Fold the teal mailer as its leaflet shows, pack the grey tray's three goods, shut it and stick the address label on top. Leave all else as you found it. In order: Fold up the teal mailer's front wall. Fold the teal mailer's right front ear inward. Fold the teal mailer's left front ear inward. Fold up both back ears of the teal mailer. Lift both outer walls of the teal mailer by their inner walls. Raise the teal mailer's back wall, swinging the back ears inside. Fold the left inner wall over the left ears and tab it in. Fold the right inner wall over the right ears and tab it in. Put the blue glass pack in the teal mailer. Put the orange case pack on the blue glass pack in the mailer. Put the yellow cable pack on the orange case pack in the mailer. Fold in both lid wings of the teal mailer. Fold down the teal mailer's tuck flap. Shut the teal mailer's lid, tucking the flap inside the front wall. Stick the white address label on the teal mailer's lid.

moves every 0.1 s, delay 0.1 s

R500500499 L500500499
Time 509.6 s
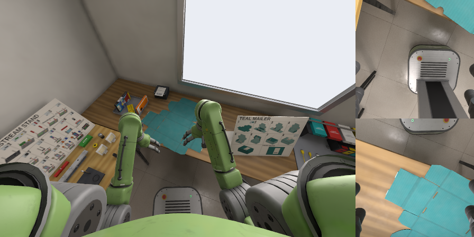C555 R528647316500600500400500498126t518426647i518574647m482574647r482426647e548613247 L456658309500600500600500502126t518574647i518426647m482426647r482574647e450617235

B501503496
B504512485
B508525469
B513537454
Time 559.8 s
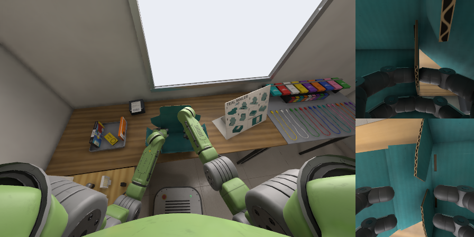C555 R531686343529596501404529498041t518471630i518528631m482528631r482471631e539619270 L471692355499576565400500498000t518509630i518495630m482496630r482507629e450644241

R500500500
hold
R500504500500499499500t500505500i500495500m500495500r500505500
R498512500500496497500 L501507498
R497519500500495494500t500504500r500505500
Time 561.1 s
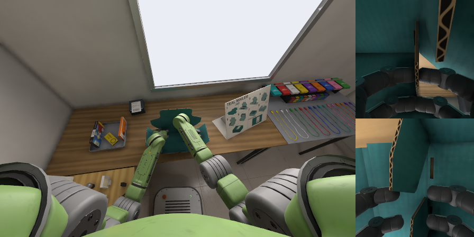C555 R529697343538593503408538494029t518477630i518522630m482522630r482479630e537622273 L472693353499576565400500498000t518509629i518495630m482496630r482507629e450644239

R500502500t500505500i500496500m500496500r500504500
R499507499t500506500i500495500
R499510499499500501500t500505500m500496500r500505500
R500508500499500504500t500503500i500495501m500496501r500505501
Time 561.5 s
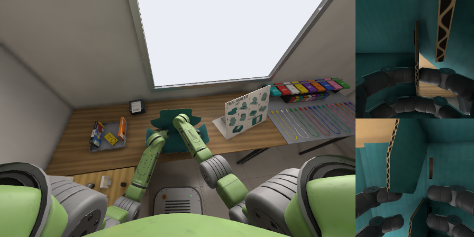C555 R529699343538593503408538494023t518481631i518520630m482520630r482480630e536622273 L472693353499576565400500498000t518509629i518495630m482496630r482507629e450644239

R501504501500500506500t500502500i500495501m500496501
R501501499500500506500t500502500i500495500m500495500r500505500
R501500499500500506500t500503500i500494500m500495500r500506500
R500500500500500505500t500504500i500494500m500495500r500506500
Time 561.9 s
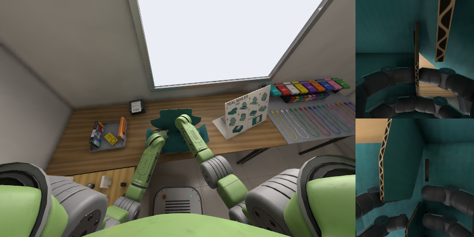C555 R529701343532595502405532494014t518484631i518514631m482516631r482485631e538623272 L472693353499576565400500498000t518509629i518495630m482496630r482507629e450644239

R500500500499500505500t500504500i500495500m500495500r500505500
R499499500t500504500i500494500m500495500r500506500
R499500500500500502500t500504500i500495500m500495500r500506500 Lt500489494
Rt500505500m500497500r500501500
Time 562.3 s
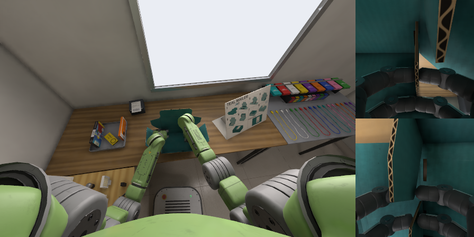C555 R529701343525597502403525493003t518489631i518508631m482510631r482492631e539623272 L472693353499576565400500498000t518509629i518495630m482496630r482507629e450644239

R499501500502500501500t500503497i500494496m500494496r500506495
R500502500508500501500t500507494i500487491m500487491r500513490
R500503501514500501500t500511491i500482486m500482487r500519486
R501503501517500501500
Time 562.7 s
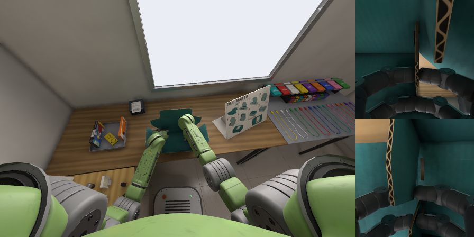C555 R528701343524597506403524495000t518490631i518506631m482508631r482492631e540624269 L472693353499576565400500498000t518509629i518495630m482496630r482507629e450644239

R501504501518500501500i500483489
R501504501518500501500i500484490
R500505501518500501500m500483489
R500505501518500501500
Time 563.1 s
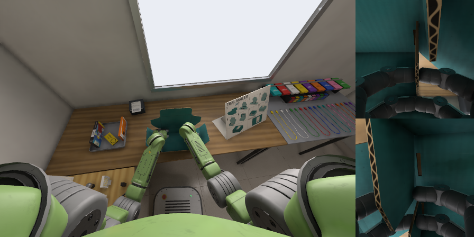C555 R528702344522593529403523500000t518490630i518505629m482508630r482493631e544628257 L472693354499576565400500498000t518509630i518495630m482496630r482507629e450644240

R501505501518500500500
R501505501517500500500
R500504501515500500500
R500503501509500500500
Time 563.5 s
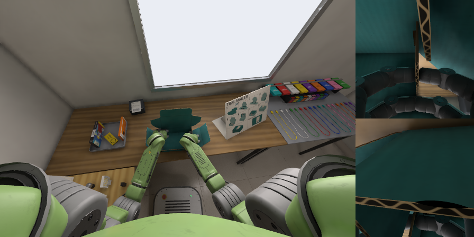C555 R528703346520584550402521505000t518490631i518505629m482508629r482493631e548631247 L472693354499576565400500498000t518509630i518495630m482496630r482507629e450644240

hold
hold
L500500500500500500500
Ri500485492m500484491r500519486
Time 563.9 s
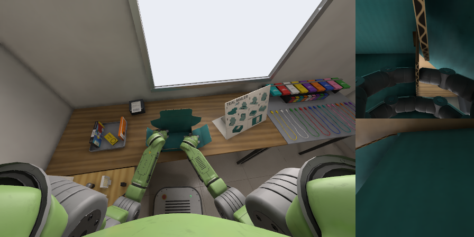C555 R528703346520580556402520506000t518490631i518505629m482508629r482493631e549632245 L472693353499576565400500498000t518509630i518495630m482496630r482507629e450644240

Lt500489494i500518485
hold
hold
R500503501502496505500 L501503499t500492496i500514490m500513492r500488493
R501503502503492510500 L501505499499500500500t500497499i500505497m500504498r500496498
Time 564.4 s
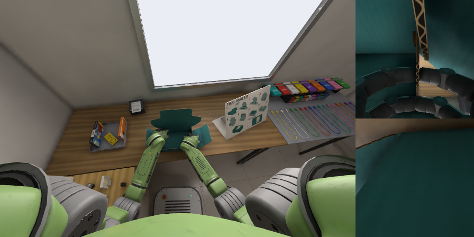C555 R528703346520580556402520506000t518490631i518505629m482508629r482493631e549632244 L472693353499576565400500498000t518509630i518495630m482496630r482507629e450644239

R501503501503494508500 Lt500501500i500499500m500499500r500501500
R501502501 L500502498t500501500m500497500r500502500
L500493494t500502500i500498500m500497499r500503500
L500481488497500500500t500502500i500498500m500497500r500504500
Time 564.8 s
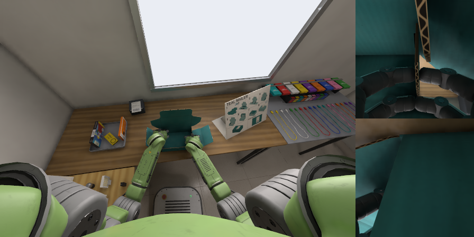C555 R527704347507580560400510499000t518490631i518505630m482508629r482493630e550632241 L472693353499577564400500498001t518511630i518494630m482494630r482508629e449644240

L497472485490499498500t500506500i500493500m500493500r500506500
L494471484482498496500t500511501i500487500m500487501r500511501
L492472485477498494500t500514500i500483500m500483500r500515501
L491475487475499493500t500515500i500482500m500482500r500516501
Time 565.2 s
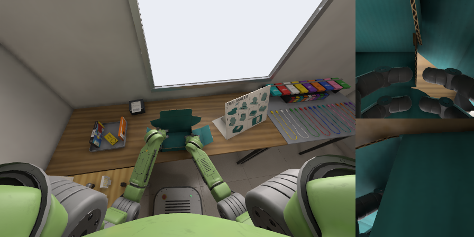C555 R528704347507580560400510499000t518490631i518505630m482508629r482493630e551632241 L471685347500584554400502497014t518518631i518487630m482487630r482515630e450643240

Rt500512491i500486491 L486477488475499493500t500508499m500488500
L479477489477499491500t500503500
L466479491484500488500
L453483494491501484500
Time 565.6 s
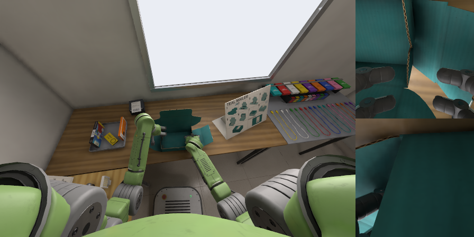C555 R527704346507580560400510499000t518490630i518505630m482508629r482493630e551632240 L465676341509597524401511493045t518531630i518470631m482470630r482530631e452638253

L445492496497501482500
L445501497500500480500
L452514497501500478500
L461526497502500476500
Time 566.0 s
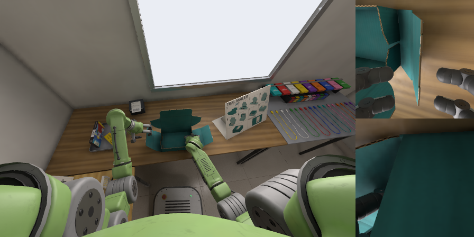C555 R528704346507580560400510499000t518490630i518505630m482508629r482493630e551632240 L446672339534593517407535493045t518530631i518469631m482470630r482531631e446634258

L473538497502500476500
Rm500485492r500519486 L486544498502499479500
L505544500502499484500
L521538501501499490500
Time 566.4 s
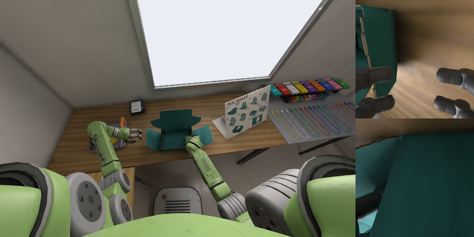C555 R528704346507580560400510499000t518490630i518505630m482508629r482493630e551632240 L435685338563575518424565494045t518530631i518469631m482470630r482531631e437636262

L532518501501500496500
L536498502
L538487502
L538485502
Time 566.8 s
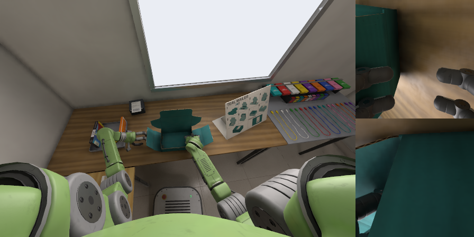C555 R528704346507580560400510499000t518490630i518505630m482508629r482493630e551632240 L445694339570569520431572495045t518530631i518469630m482470630r482531631e440639261

L537487503500500501500
L538490503500500502500
L539496503499500504500
L539500502499500507500
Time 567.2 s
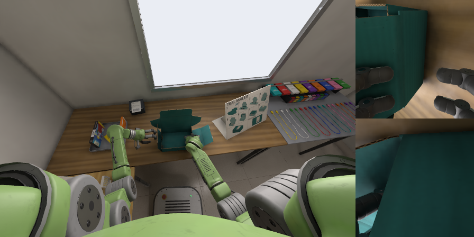C555 R528704346507580560400510499000t518490630i518505630m482508629r482493630e551632240 L460689341568571520429570494045t518530631i518470630m482470630r482531631e445639256

L535505502499500512500
L530508501499500516500i500499501
L519507500500500512500
R500502499500500500500 L508504499i500495504
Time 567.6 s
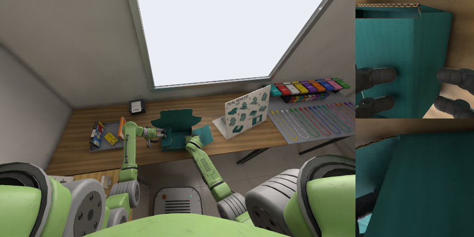C555 R528704347507580560400510499000t518490630i518505630m482508629r482493631e551632241 L474690342556581518419558493042t518530631i518473628m482469630r482531631e449639254

hold
hold
Li500498502
L500501499502499502500t500494500i500500501m500505500r500494500
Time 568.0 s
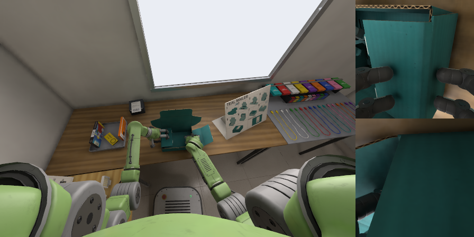C555 R527704346507580560400509499000t518490630i518505630m482508629r482493630e551632240 L476691341553583518416554494046t518530631i518469631m482469630r482531631e449640253

L500501499507497505500i500501500m500511500r500489500
L500502499510496508500t500499500i500499500m500507500r500495500
L500502499512496509500t500501500m500505500r500495500
L500502499513496510500t500498499i500506499m500504499r500495498
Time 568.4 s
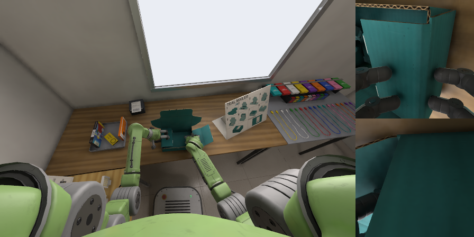C555 R528704346507580560400509499000t518490630i518505630m482508629r482493631e551632240 L476691342549584525414551495044t518528631i518468631m482476630r482524631e450640248

L499502498513496510500t500497498i500506499m500504498r500494497
L498501498512496510500
L498501498512496509500r500496498
Rt500512490i500486492m500485493r500519485 L498502498510497507500t500499500
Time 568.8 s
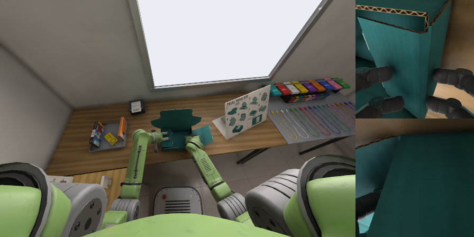C555 R527704347507580560400509499000t518490630i518505630m482508629r482493631e551632240 L475691342534584543408538498041t518526629i518469630m482481629r482521630e450641238

L498501499506499504500
L498501499502500502500
hold
hold
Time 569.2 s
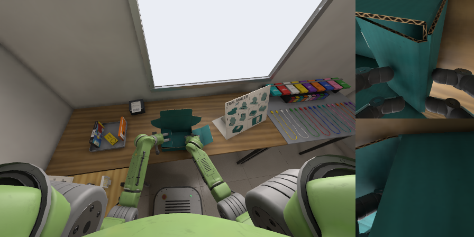C555 R527704347507580560400509499000t518490630i518505630m482508630r482493631e551632241 L475691342527581552405533499039t518525629i518470630m482481629r482520629e449641233

L499502499506498505500
L498502498511497509500
L497501497514496512500
L497501497515495512500t500497500i500506499m500503500r500495500
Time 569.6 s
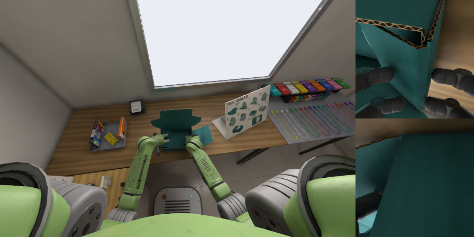C555 R527704346507580560400509499000t518490630i518505630m482508630r482493631e551632240 L474691342521579558404527499038t518525629i518471630m482481629r482519629e448641230

L498501498516495512500r500496500
L497501498516496512500t500497500i500505499m500503500r500496500
L497501498515496512500
L497501498514496511500r500499500
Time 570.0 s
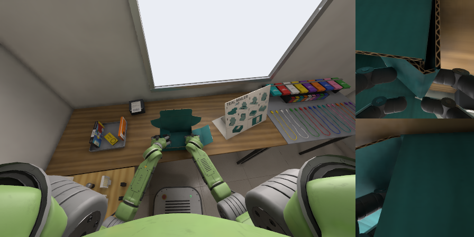C555 R527704347507580560400509499000t518490630i518505630m482508630r482493630e550632241 L473691342505567574401511496033t518522630i518473629m482484628r482515629e443641224

L499500499510498507500t500497500i500506500m500502500r500498500
L499501499
Lt500497499i500507499m500503499r500497499
Lt500496499i500508498m500504499r500496499
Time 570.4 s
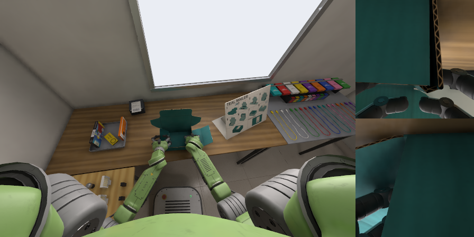C555 R527704347507580560400509499000t518490630i518505630m482508630r482493630e551632241 L473690342497556583400502494030t518521630i518475630m482486628r482513629e440641222

Lt500495499i500509497m500505499r500496499
L499503500t500495499i500510497m500505499r500496499
L499508500t500494498i500511497m500505499r500495499
L500512500t500494497i500511496m500505498r500495498
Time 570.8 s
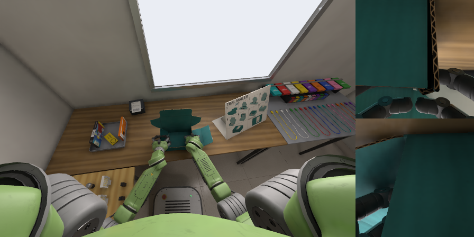C555 R527704347507580560400509499000t518490630i518505630m482508630r482493630e551632240 L472691342496556583400502494024t518518630i518478630m482491627r482508627e440641222

L500513500t500493498i500510496m500505498r500494498
L500514499t500493498i500508497m500506498r500494498
L500518498i500508498m500507498r500493499
L500520498t500493497i500510496m500508497r500493498
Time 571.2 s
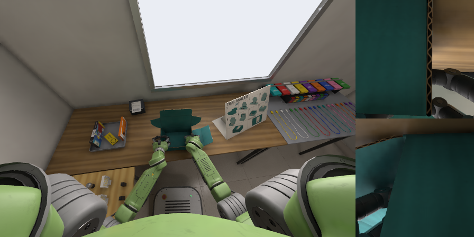C555 R527704347507580560400509499000t518490630i518505630m482508630r482493630e551632241 L472693343496555584400502494014t518514628i518485628m482493627r482506626e441642224

L499521498t500492497r500492497
L499521498
Lr500492498
Lt500493498i500509497
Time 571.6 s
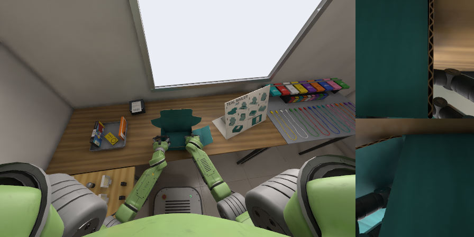C555 R528704347507580560400509499000t518490630i518505630m482508630r482493631e551632242 L473693343497554584400502495014t518514628i518485628m482494627r482506626e441642225

L498522498
L497524498r500493498
L497525498
hold
hold
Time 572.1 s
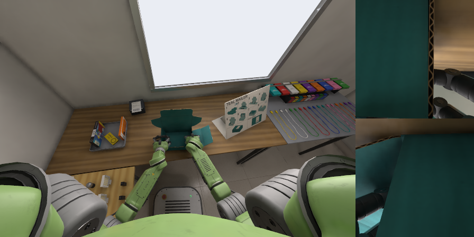C555 R527704348507580560400509499000t518490630i518505630m482508630r482493631e550632243 L473693344497554584400502495014t518514629i518485628m482494627r482506626e441642225

hold
Rm500486493r500520484 L496518499497500500500t500488495i500515493m500513493r500487494
L496511499497501500500t500486493i500518491m500516491r500484492
L496504501498501500500t500485492i500519489m500517490r500483491
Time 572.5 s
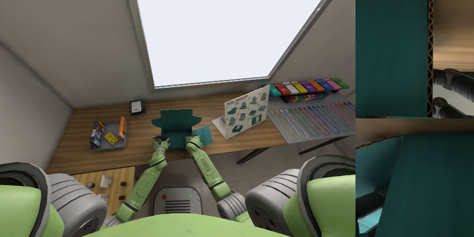C555 R527704348507580560400509499000t518490630i518505630m482508630r482493631e550632242 L473693344497554584400502495014t518514629i518485628m482494627r482506626e441642225

L496499502499502501500i500521488m500518489r500482490
L497498502t500485491i500522487m500519488r500482489
L499498502t500485490i500522486m500520487r500482487
hold
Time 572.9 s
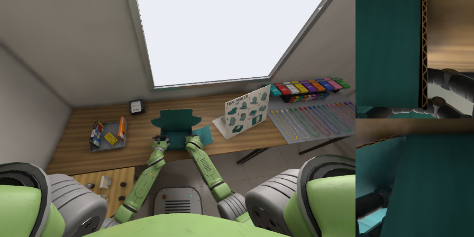C555 R527703346507580560400509499000t518490630i518505630m482508630r482493630e551632240 L472693342499556583400502498012t518513630i518485629m482494628r482504628e441641222

Lt500484488i500523484m500521484r500481485
hold
L500499500500500500500
hold
L500500500
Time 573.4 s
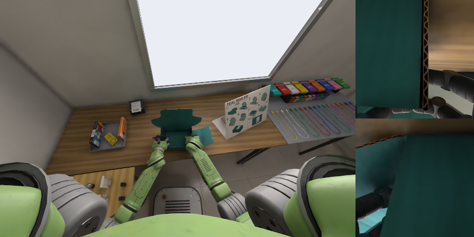C555 R527704346507580560400509499000t518490630i518505630m482508630r482493630e551632240 L472692343499556583400502497012t517513630i518485629m482493628r482504627e441641222

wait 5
L499500500
hold
hold
hold
L499500500499499501500t501491494i500513493m500512493r500489493
L499500501498498502500t500501500i500501500m500501500r500499500
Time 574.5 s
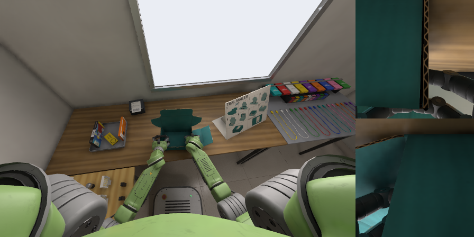C555 R527704346507580560400509499000t518490630i518505630m482508630r482493630e551632240 L472692343499556583400502497011t517513630i518486629m482493628r482504627e441641222

L499499501497498502500i500499500m500499500r500501500
L499499501497499501500t500502500i500498500m500499500r500502500
L500499501497500501500m500499499
L500501501497500500500
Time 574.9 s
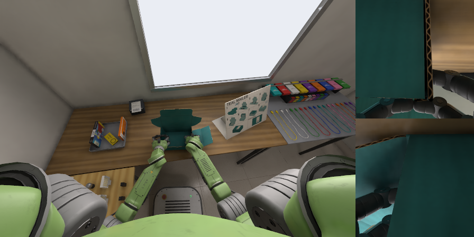C555 R527704346507580560400509499000t518491630i518505630m482508630r482493630e551632240 L472692343496558581400500495016t517515631i518483630m482492629r482506628e442642224

L499504504494500500500
L499507507490500500500
L499510508487500500500i500502499
L499514506485500499500
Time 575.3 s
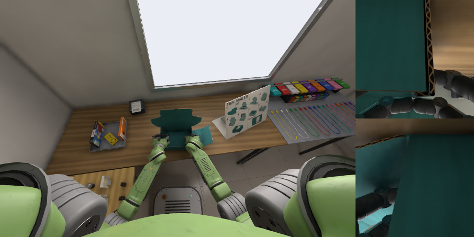C555 R527704347507580560400509499000t518490630i518505630m482508630r482493630e551632241 L472693345496565576400500495018t517515630i518482630m482491628r482506626e444642227

L499519505486500499500t500499500i500503499m500501500r500502504
L499522505488500500500r500503508
L499524505491500500500
L498526504492500500500m500504499r500503511
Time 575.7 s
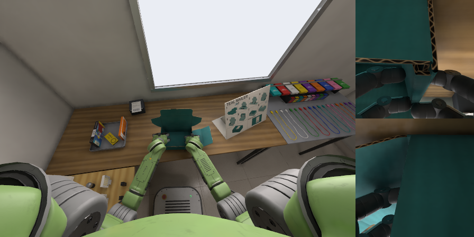C555 R527704347507580560400509500000t518491630i518505630m482508630r482493631e551632242 L472695348497575566400501495016t517515630i518483629m482489629r482504618e448642236

L498526503i500503499m500505499r500504513
Lm500506499r500505515
Lm500508498r500506517
Lr500506518
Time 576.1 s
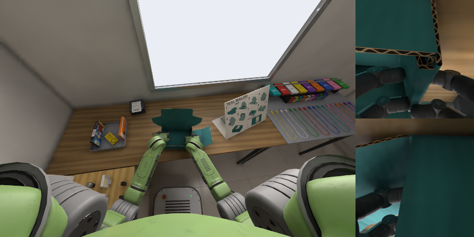C555 R527704348507580560400509500000t518491630i518505630m482508630r482493631e550632243 L472695350498578563400502495016t517515630i518483629m482487629r482504617e448642239

Lt501497500i500500501m500501501r500512519
Lt501494500i500499501m500499501r500507515
Lt501497500r500506513
Lt500501500
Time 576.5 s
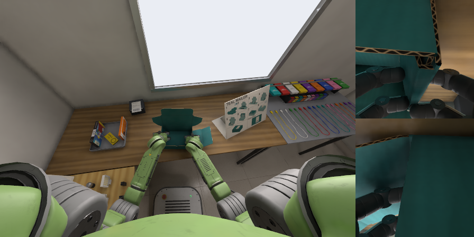C555 R527704348507580560400509500000t518491630i518505630m482508630r482493631e550632243 L472695350498578563400502495015t518512631i518482630m482486630r482502617e449642239

Lm500500501
Ri499486492m499485492r499520484 Li500501500
Li500501500m500501500
Li500501500m500501499
Lt500494497i500509496m500510495r500507513
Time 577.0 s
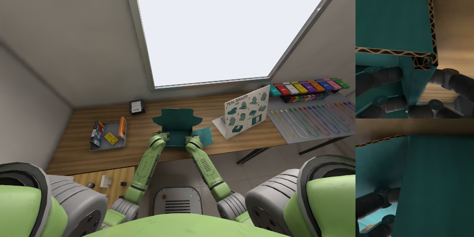C555 R528704347507580560400509500000t518491630i518505630m482508631r482493631e550632242 L472695350498578563400502495018t518513631i518480631m482484631r482501616e449642239

Lt500488493i500518491m500518489r500500510
Lt500485490i500525485m500525483r500494507
hold
Lm500524484
